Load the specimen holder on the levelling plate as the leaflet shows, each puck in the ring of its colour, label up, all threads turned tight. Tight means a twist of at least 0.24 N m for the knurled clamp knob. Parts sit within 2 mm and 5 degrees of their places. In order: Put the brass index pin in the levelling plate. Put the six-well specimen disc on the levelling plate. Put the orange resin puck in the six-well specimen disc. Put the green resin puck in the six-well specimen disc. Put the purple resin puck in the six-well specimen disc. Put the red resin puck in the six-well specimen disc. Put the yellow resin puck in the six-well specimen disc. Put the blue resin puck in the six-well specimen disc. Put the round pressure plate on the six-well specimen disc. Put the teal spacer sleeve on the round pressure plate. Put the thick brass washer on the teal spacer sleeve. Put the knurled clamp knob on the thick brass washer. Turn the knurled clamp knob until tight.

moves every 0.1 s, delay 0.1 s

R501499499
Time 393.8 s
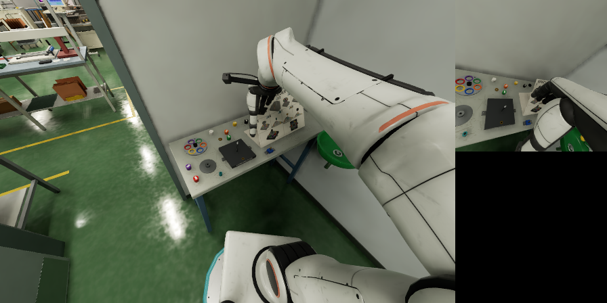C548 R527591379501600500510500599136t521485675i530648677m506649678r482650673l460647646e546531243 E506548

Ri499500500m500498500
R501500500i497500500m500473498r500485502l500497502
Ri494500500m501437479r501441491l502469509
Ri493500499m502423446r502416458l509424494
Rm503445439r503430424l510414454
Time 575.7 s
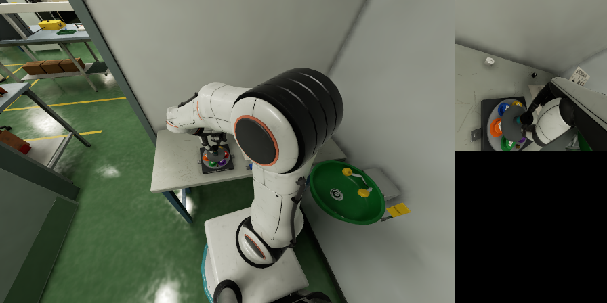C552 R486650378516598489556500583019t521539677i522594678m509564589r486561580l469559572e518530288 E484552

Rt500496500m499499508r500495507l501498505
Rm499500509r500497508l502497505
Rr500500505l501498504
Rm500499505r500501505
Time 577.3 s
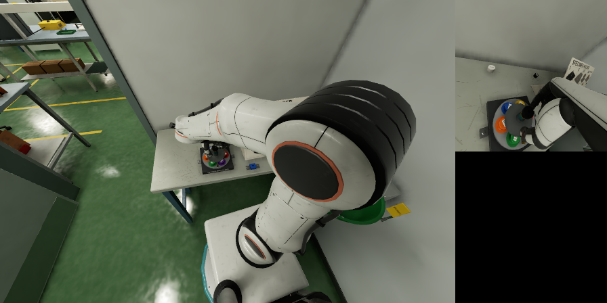C552 R485650373500600500556500583029t521532677i522604679m509562605r486557594l469555584e527528277 E484552

R494500482i500492499
R487500486i501491499
R483500492i501491499
R480500500i502492499
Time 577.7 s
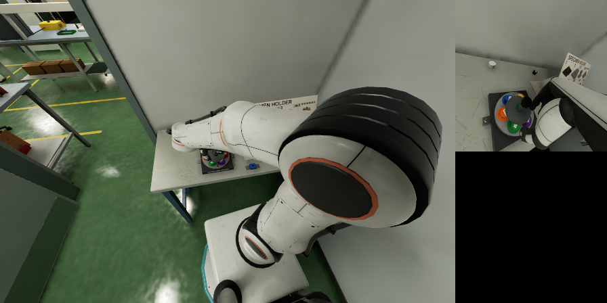C552 R483650365500600501557499582029t521532677i520604678m509561605r486557594l469555584e529528275 E484552

R481500508i502495499
R485501514i501500500
R492501517i500503501
R500500519i499505501
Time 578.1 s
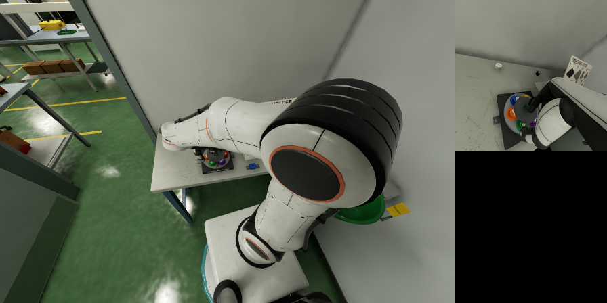C552 R476650368501600501557499582023t521532677i522593677m509561605r486557594l469555584e525529279 E484552

R508499517i499505501
R515500513i499507501
R520500507i498509501
R522500499i498510501
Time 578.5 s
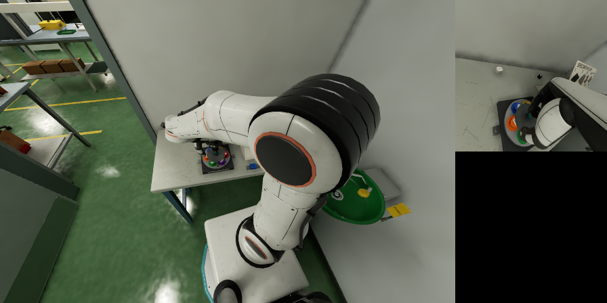C552 R478650375500600500556500583023t521533677i523593677m509562605r486557594l469555584e523529282 E484552

R523501490i497509501
R518501484i497501500
R509500482i498497500
R501500481i499495500
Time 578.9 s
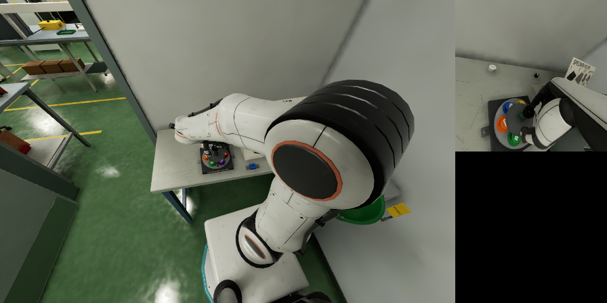C552 R485650373500600500556500583030t521533677i521607679m509562605r486557594l469555584e527528277 E484552

R494499483i500494500
R488499486i501493499
R484500492i502491499
R480500499i502490499
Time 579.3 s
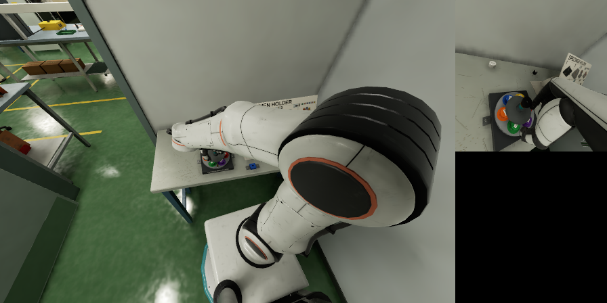C552 R483650365500600501557499582030t521532677i519607679m509561605r486557594l469555584e529528275 E484552

R479500508i502491499
R484501515
R493501518i501501500
R500500519i500504501
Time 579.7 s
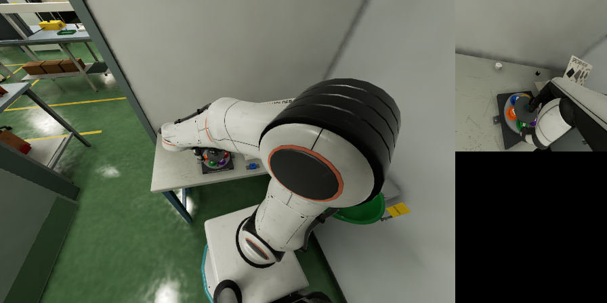C552 R476650367501600501557499582024t521532677i522593677m509561605r486557594l469555584e525529280 E484552

R508500517i499506501
R514500514i499508501
R519500508i498509501
R522500500i498510501
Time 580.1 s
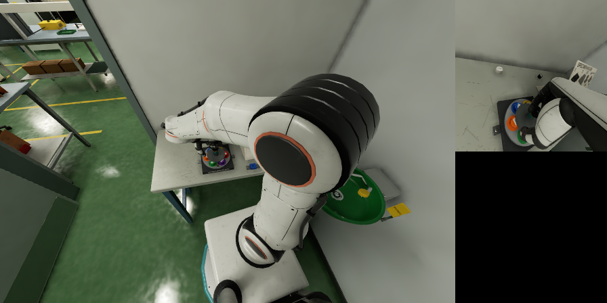C552 R477650375500600500556500583023t521533677i523593677m509562605r486557594l469555584e523529282 E484552

R524500491i496510501
R519500484i497502500
R509500481i498498500
R501500480i499496500
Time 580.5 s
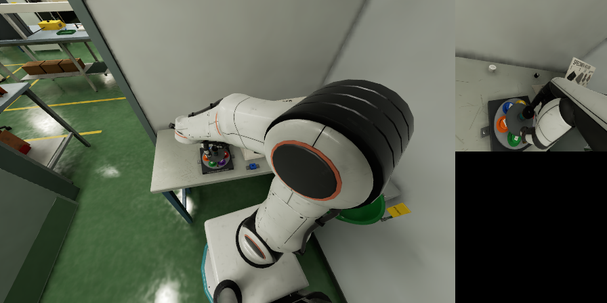C552 R485650373500600500556500583030t521533677i520607678m509562605r486557594l469555584e527528277 E484552

R494500483i500495500
R488500487i501493500
R483500493i501491499
R481500500i502492499
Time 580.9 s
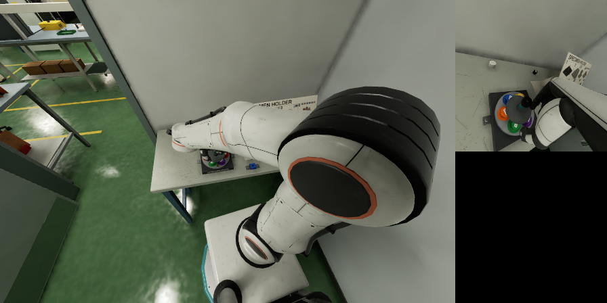C552 R483650365500600501557499582029t521532677i520605679m509561605r486557594l469555584e529528275 E484552

R481500508i502493499
R486500514
R493500517
R500501520i500504501
